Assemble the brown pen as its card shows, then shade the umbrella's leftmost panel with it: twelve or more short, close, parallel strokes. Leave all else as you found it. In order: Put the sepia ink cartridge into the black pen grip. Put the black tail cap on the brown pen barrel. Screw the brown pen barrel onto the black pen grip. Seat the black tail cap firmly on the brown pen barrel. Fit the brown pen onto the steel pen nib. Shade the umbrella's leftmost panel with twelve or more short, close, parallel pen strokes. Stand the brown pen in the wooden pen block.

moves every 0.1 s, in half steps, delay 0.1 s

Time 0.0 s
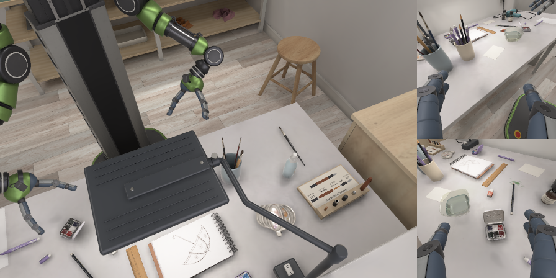C553 R378701340569567472460503408126t500425646i512574647m488574647e355621411 L473700433484553417406518529126t500575645i512426647m488426647e430620497

R499498502 L499500502
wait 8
L503496503t500499500i500501500m500501500
L510484506508494499500t500491500i500509500m500509500
L521474513520486501500t500488500i500512500m500512500
L540472524537470503500t500489500i500511500m500511500
L559476539551456502500t500489500i500511500m500511500
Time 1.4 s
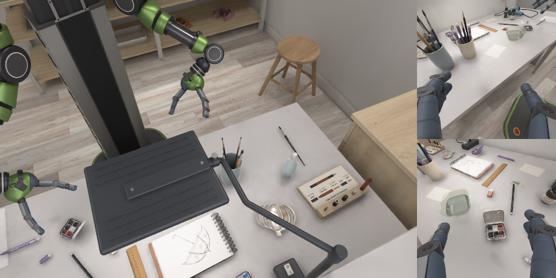C553 R378701340569567472460503408126t500425646i512574647m488574647e355621411 L476698434488559420405516526113t500566646i512436647m488436647e427620498

L576478553560440502500t500489500i500511500m500511500
L588478564561430503500t500489500i500511500m500511500
L593472573557422505500t500489500i500511500m500511500
L599466578549416505500t500489500i500511500m500511500
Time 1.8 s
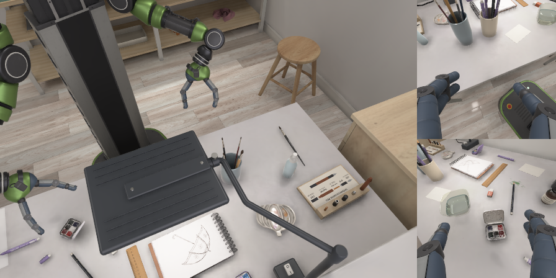C553 R378701340569567472460503408126t500425646i512574647m488574647e355621411 L492694445514585449401510490085t500552646i512450647m488450647e423619499

L599462581537416506500t500489500i500511500m500511500
L602462578526418504500t500489500i500511500m500511500
L603464577514422505500t500489500i500512500m500512500
L604466575507426504500t500488500i500512500m500512500
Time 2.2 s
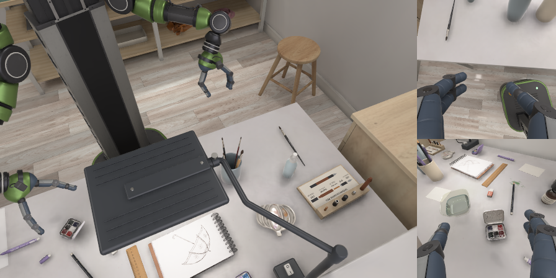C553 R378701340569567472460503408126t500425646i512574647m488574647e355621411 L507689458528593474414512451063t500540646i512461647m488461647e425619496

L591468569502434504500t500488500i500512500m500512500
L578472560500442503500t500487500i500513500m500513500
L558478546499452502500t500488500i500512500m500512500
L540482533499464502500t500487496i500510497m500510497
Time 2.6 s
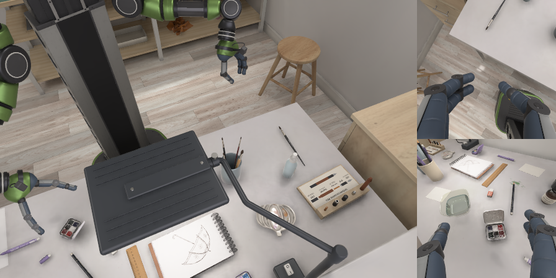C553 R378701340569567472460503408126t500425646i512574647m488574647e355621411 L523684469533594488439511422034t500526646i512475647m488475647e431620493

L523488520499478502500t500496500i500503500m500503500
Lt500488496i500509497m500509497
Lt500478490i500518494m500518494
Lt500496499i500503499m500503499
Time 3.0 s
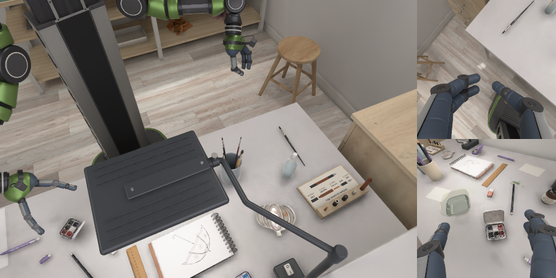C553 R378701340569567472460503408126t500425646i512574647m488574647e355621411 L527682473533594491449510414014t500515644i512484645m488484645e432621493

Lt500509503i500495502m500495502
hold
Lt500510504
Li500497501m500497501
